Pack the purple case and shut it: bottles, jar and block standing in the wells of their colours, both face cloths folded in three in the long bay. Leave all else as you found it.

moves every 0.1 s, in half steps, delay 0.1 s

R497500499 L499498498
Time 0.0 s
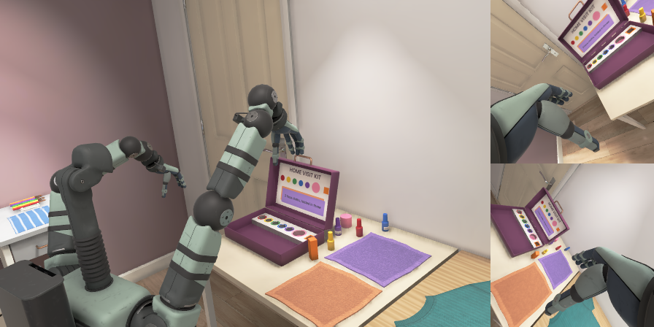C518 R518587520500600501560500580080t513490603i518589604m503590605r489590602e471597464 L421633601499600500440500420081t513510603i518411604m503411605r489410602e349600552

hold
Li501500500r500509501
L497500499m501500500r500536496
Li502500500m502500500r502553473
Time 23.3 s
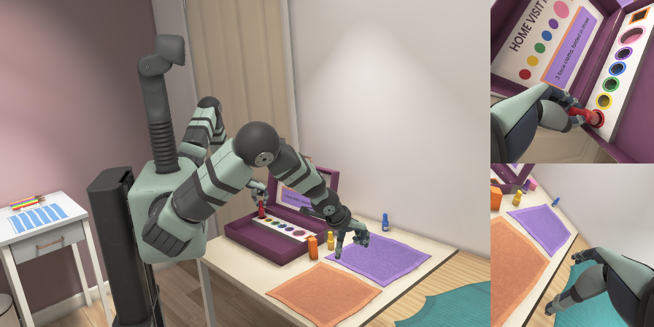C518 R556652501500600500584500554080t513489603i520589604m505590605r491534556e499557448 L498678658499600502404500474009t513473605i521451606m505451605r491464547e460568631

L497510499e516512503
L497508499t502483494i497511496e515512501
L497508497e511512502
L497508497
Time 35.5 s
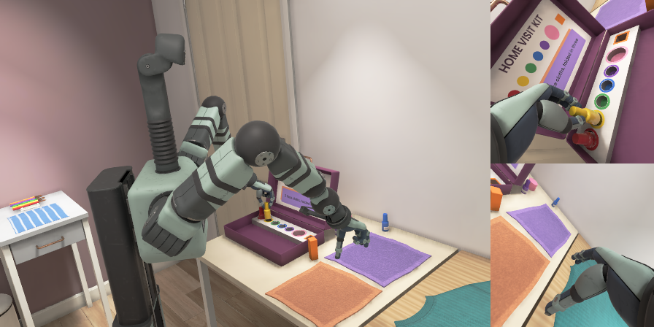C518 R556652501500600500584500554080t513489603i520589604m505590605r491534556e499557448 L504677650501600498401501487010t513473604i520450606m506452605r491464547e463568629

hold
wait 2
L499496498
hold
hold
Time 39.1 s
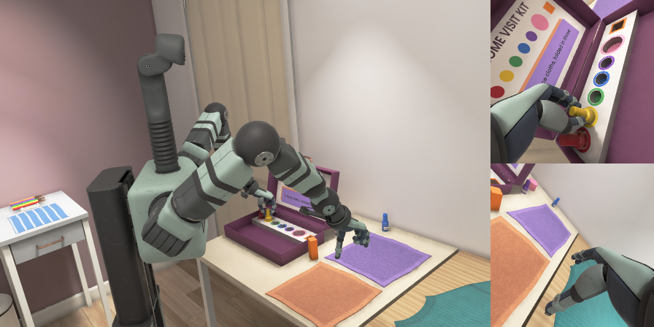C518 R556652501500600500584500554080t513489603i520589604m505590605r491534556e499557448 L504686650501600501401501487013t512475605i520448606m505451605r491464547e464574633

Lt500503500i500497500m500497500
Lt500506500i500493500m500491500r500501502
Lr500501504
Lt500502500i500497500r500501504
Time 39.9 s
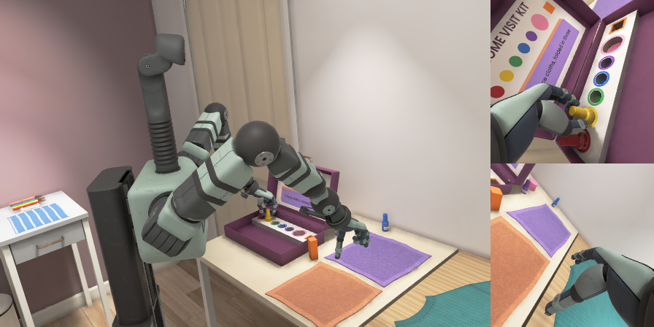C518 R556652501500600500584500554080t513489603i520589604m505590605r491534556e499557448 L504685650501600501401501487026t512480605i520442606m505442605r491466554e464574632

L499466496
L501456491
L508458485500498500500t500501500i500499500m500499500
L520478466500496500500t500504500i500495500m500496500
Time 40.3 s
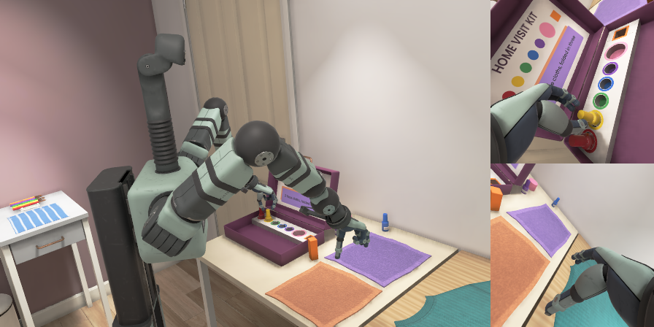C518 R556652501500600500584500554080t513489603i520589604m505590605r491534556e499557448 L505678648501600501401501486026t512480605i520442606m505441605r491466556e465568628

L537500441500494500500t500508500i500492500m500492500
L550516418t501508500i500492500m500492500
L560518402500496500500
L562508395t500503500
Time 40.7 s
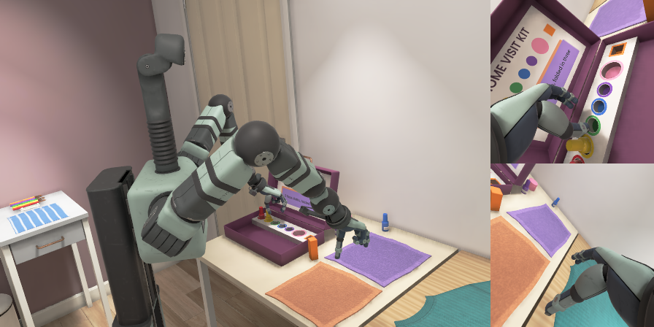C518 R556652501500600500584500554080t513489603i520589604m505590605r491534556e499557448 L514680635501600501401501483041t513487605i520434606m506434605r491466556e470566625

L560496391498500501500
L556486390498502501500
L555480389500502500500
L550474386
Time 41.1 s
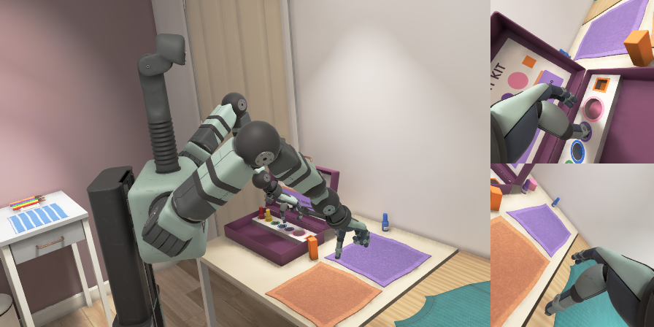C518 R556652501500600500584500554080t513489603i520589604m505590605r491534556e499557448 L527679612501600500401501483044t513489605i520433606m506432605r491466556e482565615

L546470385500498500500
L538468388498494501500
L529468393498490501500
L518478416500490500500
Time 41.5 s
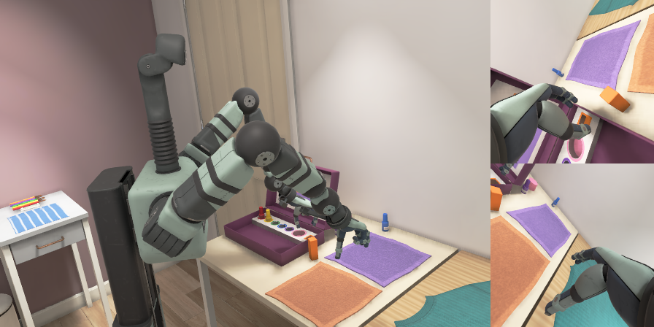C518 R556652501500600500584500554080t513489603i520589604m505590605r491534556e499557448 L538673585500600500402500480044t512489605i520433606m506432605r491466556e494557587

L510490442500492500500
L503498472
hold
L499500503
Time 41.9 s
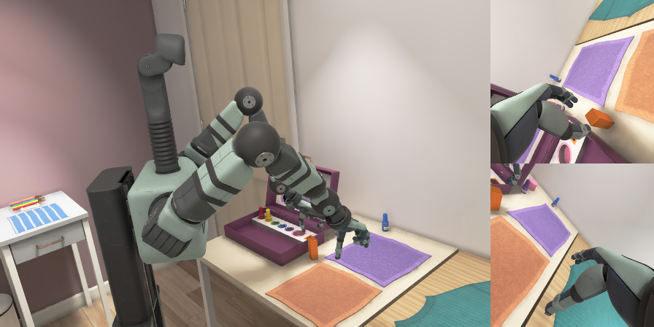C518 R556652501500600500584500554080t513489603i520589604m505590605r491534556e499557448 L540672576500600500403500476044t512489605i520433606m506432605r491466556e496556577

hold
hold
hold
L498498501
hold
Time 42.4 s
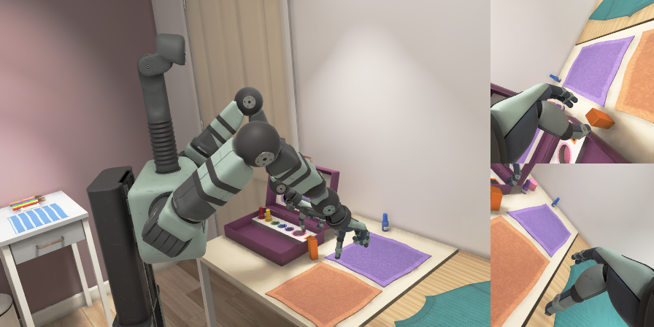C518 R556652501500600500584500554080t513489603i520589604m505590605r491534556e499557448 L540672577500600500403500476044t512489605i520433606m506432605r491466556e496556577

hold
hold
L499520498500502500500t500496500i500504500m500504500
L501540496i499502500m500501500
L501550497501502502500t501491499i499505499m500504499r500500499
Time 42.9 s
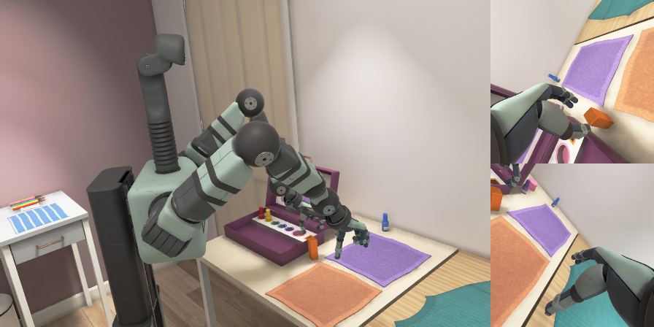C518 R556652501500600500584500554080t513489603i520589604m505590605r491534556e499557448 L540675577500600500403500477041t513487605i520434606m505434605r491466556e497558578

L499548498t500498500i500502500m500502500r501500500
L498538501t500496499i500504499m500503499
L496526499t500502500i501500500m500501500
L497512499t500502500i500499500
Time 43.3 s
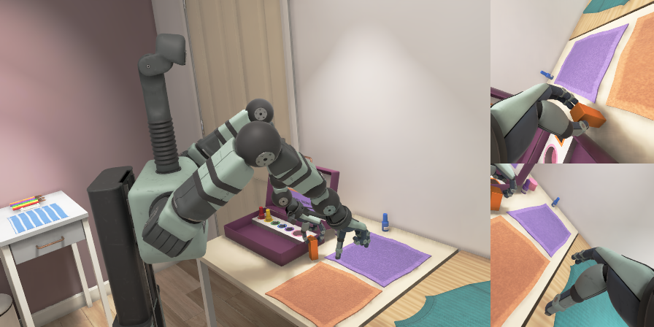C518 R556652501500600500584500554080t513489603i520589604m505590605r491534556e499557448 L540685576499600500403499478032t513482604i520438605m505437604r492466555e504568577

Lr499500500
hold
Lt500499500i500502500m500501500
L498500501t500495500i500505500m500504500
hold
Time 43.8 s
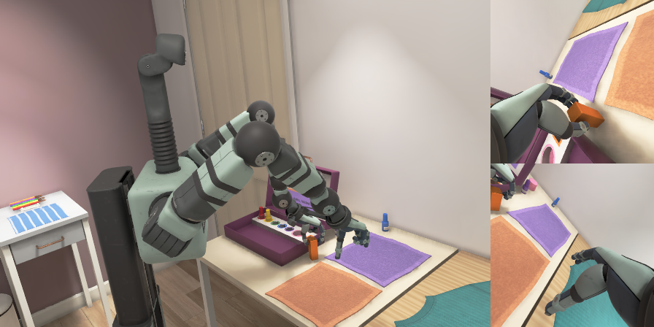C518 R556652501500600500584500554080t513489603i520589604m505590605r491534556e499557448 L540685576499600500403499478034t513484604i520438605m505438605r491467555e504568577

Lt500496500i500505500m500504500
Lt500496500i500505500m500504500
Li500505500m500504500
Lt500501500i500500499m500504501
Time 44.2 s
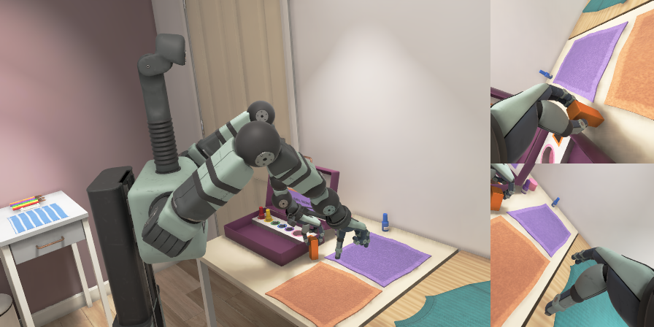C518 R556652501500600500584500554080t513489603i520589604m505590605r491534556e499557448 L540685576499600500403499478024t513480605i520444606m505443605r491467555e504568577

Lt500496499i500502499m500501500
Lt501489498i499505499m500502499r500499498
Lt501482495i499508498m500505497r500500497
Lt501482495i499509498m499507497
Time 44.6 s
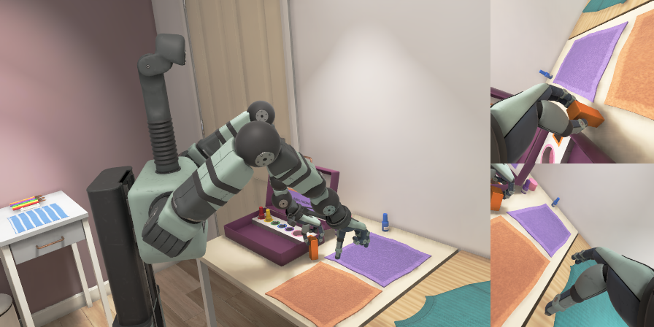C518 R556652501500600500584500554080t513489603i520589604m505590605r491534556e499557448 L540685576499600500403499478022t513478604i520444605m506443605r491466554e504568577

Li499510497m499508497r500500498
Lr500500498
Lr500500498
Lt502483495r500500498
hold
Lr500499498
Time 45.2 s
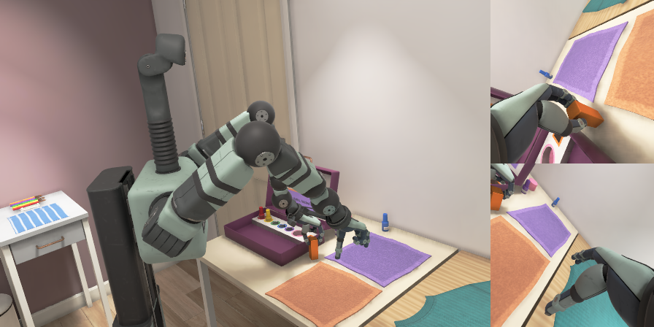C518 R556652501500600500584500554080t513489603i520589604m505590605r491534556e499557448 L540685576499600500403499478021t512478604i520445605m505444605r491466549e504568577

hold
hold
L498476501r500499498
L499452503499498498500
L503436508499490498500
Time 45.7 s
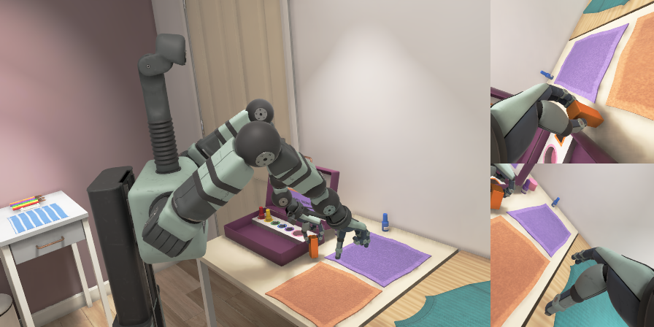C518 R556652501500600500584500554080t513489603i520589604m505590605r491534556e499557448 L540682576500600500403500478021t512478604i520445605m505444605r491465548e503567577

L506430517499484498500
L510436528499476498500
L508452542499472498500
L503470558499468498500
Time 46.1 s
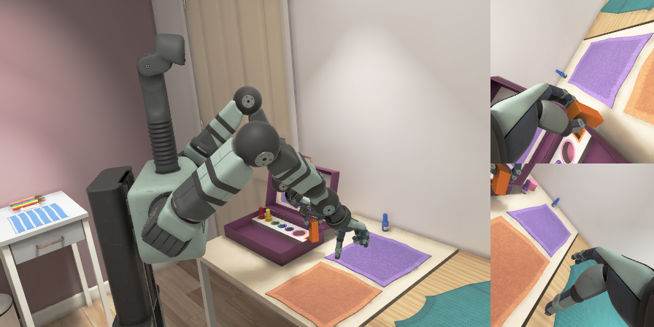C518 R556652501500600500584500554080t513489603i520589604m505590605r491534556e499557448 L542669581501600500407501464021t512478604i520445605m505444605r491464547e495556577

L496486569501468497500
L489504575501468497500
L488518571501470497500
L489524554502478499500
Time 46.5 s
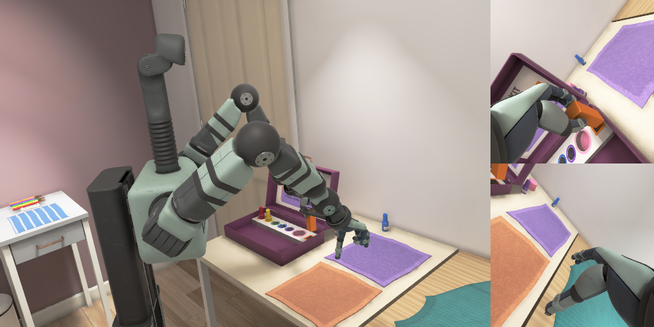C518 R556652501500600500584500554080t513489603i520589604m505590605r491534556e499557448 L541667596503600500418503443021t512478604i520445605m505444605r491464547e493554580

L492524528500488500500
L495516510500494500500
hold
hold
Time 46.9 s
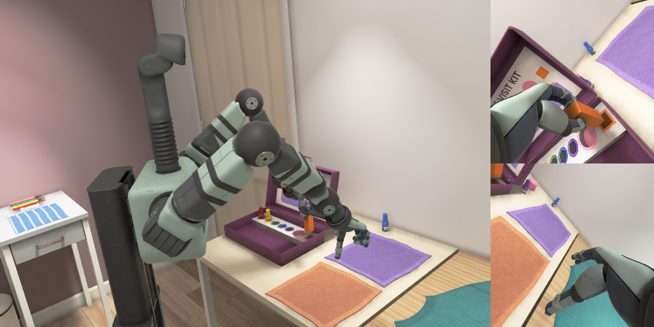C518 R556652501500600500584500554080t513489603i520589604m505590605r491534556e499557448 L540671602503600501423503436021t512478604i520445605m505444605r491464547e496558583

hold
hold
hold
L500504500497500499500
L502508499496500499500
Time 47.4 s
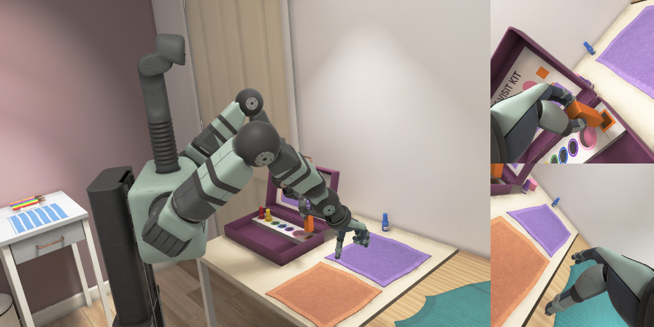C518 R556652501500600500584500554080t513489603i520589604m505590605r491534556e499557448 L540671602503600501423503436021t512478604i520445605m505444605r491464547e496558583

L500510500494500500500
L499510498494502500500t503483495i498510497r500499500
L500510500494502502500
L500510500494500502500
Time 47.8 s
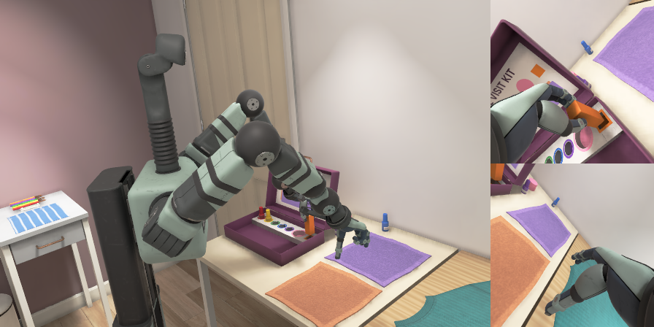C518 R556652501500600500584500554080t513489603i520589604m505590605r491534556e499557448 L541674602503600496423499437021t513478604i520445605m505444605r491464547e497560587

L500510500492500501500
L498510501487500500500
L499508503488500502500
L499508504
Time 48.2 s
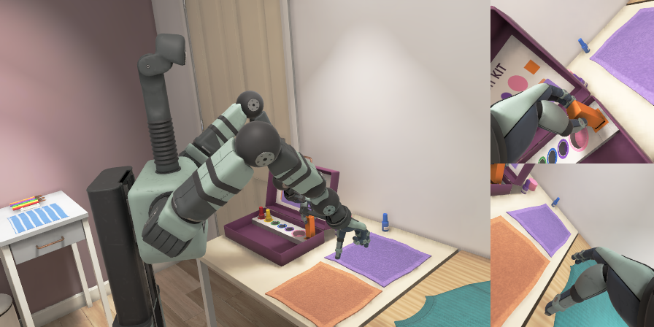C518 R556652501500600500584500554080t513489603i520589604m505590605r491534556e499557448 L541677602502599488423494437021t513478604i519445605m505444605r491464547e496562592

L500508506
L498506507
L498506507
L500508506
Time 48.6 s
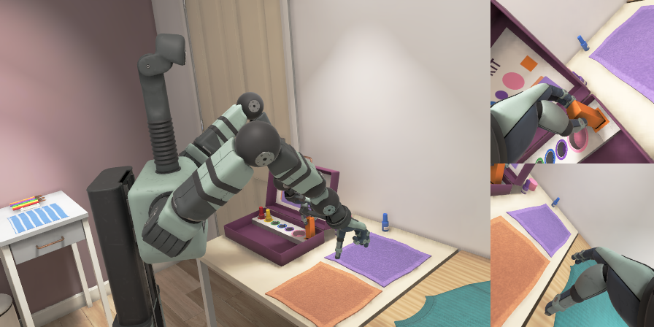C518 R556652501500600500584500554080t513489603i520589604m505590605r491534556e499557448 L541678603501599488423493437021t513478604i519445605m505444605r491464547e496563593

L499508504
L498506501502500499500
L497506497504500499500
L497506492508500497500
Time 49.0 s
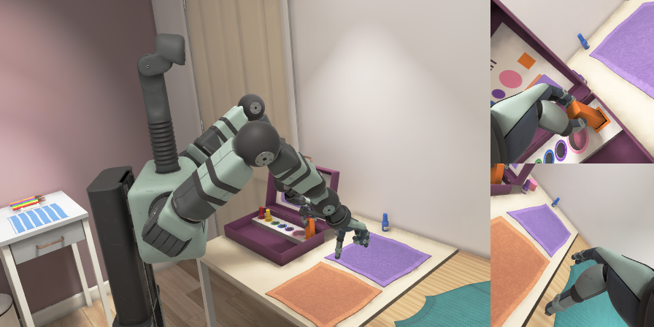C518 R556652501500600500584500554080t513489603i520589604m505590605r491534556e499557448 L541680604502599489423494437021t513478604i519445605m505444605r491464547e498565593

L497506491512500498500
L499506490512500498500
L499506490512498498500t501483495
L497508491512498498500
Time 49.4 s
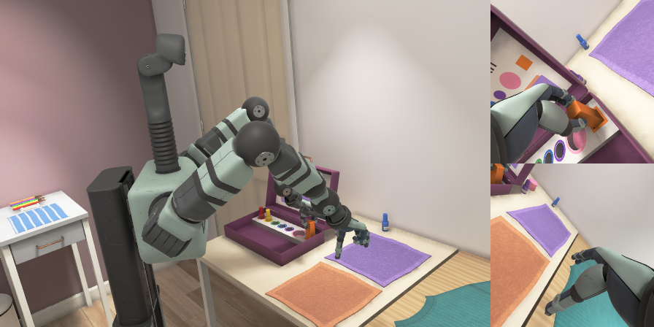C518 R556652501500600500584500554080t513489603i520589604m505590605r491534556e499557448 L541682602503600496423499437021t513478604i519445605m505444605r491464547e500566589

L497508492510500499500
L496508495
L497508499
L498510501
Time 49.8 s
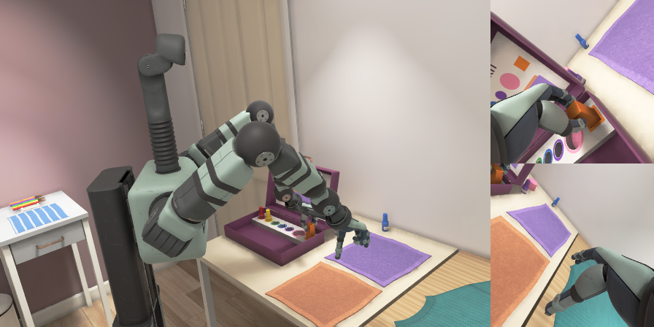C518 R556652501500600500584500554080t513489603i520589604m505590605r491534556e499557448 L541684601503600501423503437021t513478604i519445605m505444605r491464547e504569583

L498508501
L497498499
hold
hold
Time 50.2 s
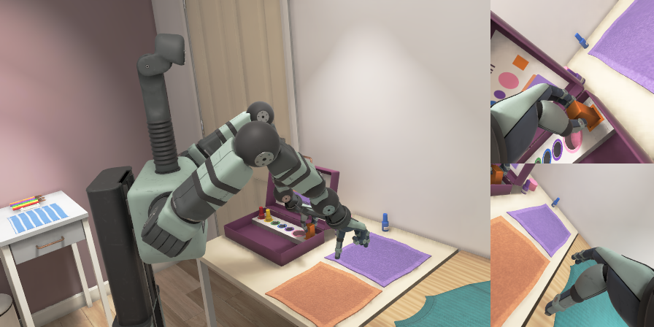C518 R556652501500600500584500554080t513489603i520589604m505590605r491534556e499557448 L541684601503600501423503437021t512478604i519445605m505444605r491464547e504570583

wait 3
Lt501487496i499507498m500505498
Lt500496499i500503499m500502499
Lt500501500i500499500m500499500
hold
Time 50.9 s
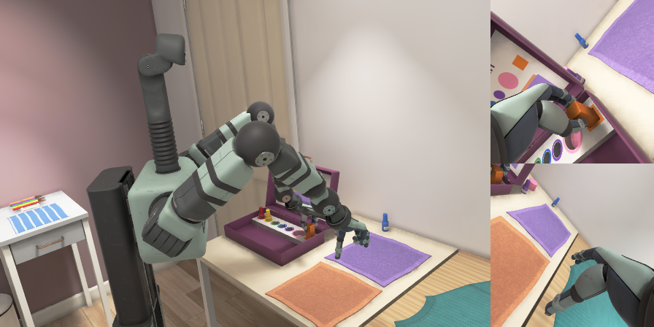C518 R556652501500600500584500554080t513489603i520589604m505590605r491534556e499557448 L541684601503600501423503437024t512480604i520444605m505443605r491464547e504570583

Li500499500m500499500
Lt500501500i500499500m500499500
Lt500503500i500497500m500497500
Lt500505500i500495500m500495500r500501502
Lt500504500m500496500r500502505
Lt500502500r500502506
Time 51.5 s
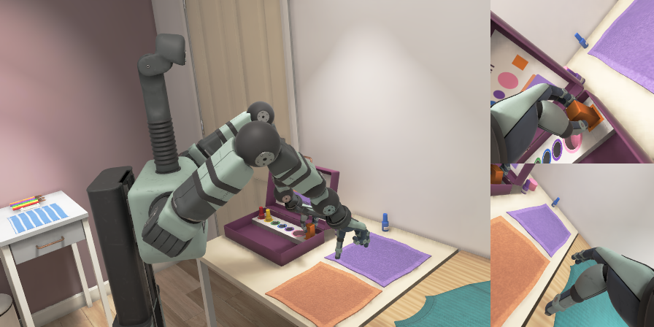C518 R556652501500600500584500554080t513489603i520589604m505590605r491534556e499557448 L541684601503600501423503437032t512483604i520439605m505439605r491464548e504570583

R496502499t500502501i500496501m500498500 L498496501r500501505
R489516498500496500500t500505501i500492501m500495500 L498484501r500501504
R482536498500488500500t500508501i500490501m500492500 L497468499
R471560495500482500500t500510501i500490500m500490500 L498456494
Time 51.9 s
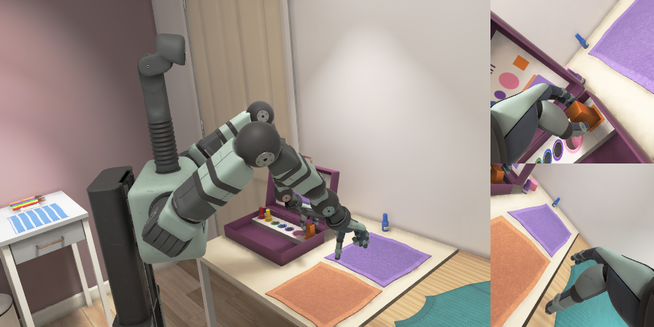C518 R555653501500600500584500555080t513492604i520584605m505587605r491534556e499557448 L541683601503600501423503437034t512485604i520438605m505438605r491466554e503569583

R463578496500476500500t500510500i500490500m500489500 L499452490500502500500t501502500i500498500m500498500
R459586497502474499500t500510500i500489500m500489500 L502468476500508500500i500497500m500497500
R462584500502476499500t500511500i500496500m500489500 L506488460501512502500i500497500
R473570501500484500500t500505500i500496500m500495500 L511496439499514503500
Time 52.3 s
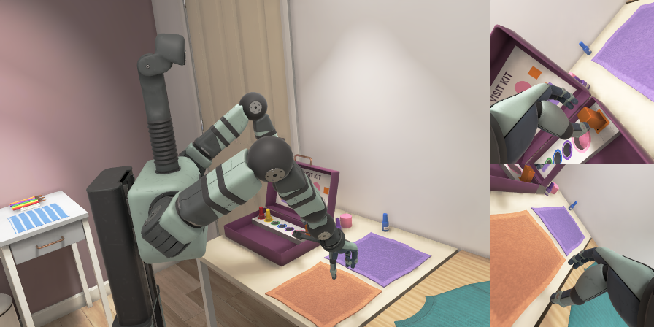C518 R547671500500600500572500569053t513506605i520569606m505573605r491534556e507569445 L541675598503600501421503439038t513486604i520436605m505435605r491467555e499561580

R488546502500492500500t500504500i500497500m500495500 L510490423499518503500t500501500
R494522500t500503500 L492478408499518503500
R496506499t500507499i500497499m500496499r500500499 L470466398500516500500
Rt499500500i500499500m500499500r501500500 L454464395500512500500
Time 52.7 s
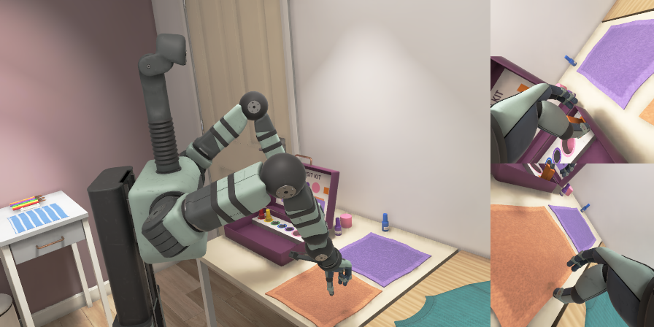C518 R545680501500600500568500573042t513511605i520566606m505566605r491534556e510574446 L542672580501600500414501449040t513487604i520435605m505435605r491467555e497557569

Rt500502500i500499500m500499500r501500500 L446468396500508500500
Rt500499500i500501500m500501500r500500501 L441476400499506503500e469482434
Rr499500500 L440486402e481494456
L440500404e500512462
